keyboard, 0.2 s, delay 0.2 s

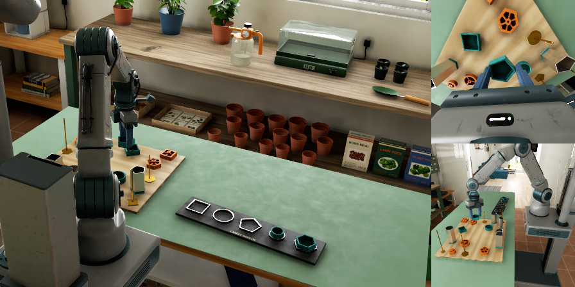R -252 922 1636, 0 100 0, 45 0 -89, 56. Base. Camera 1047, 3 49 87, 100 -6 0

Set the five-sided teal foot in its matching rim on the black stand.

> d38 r6 s27 e2 x10
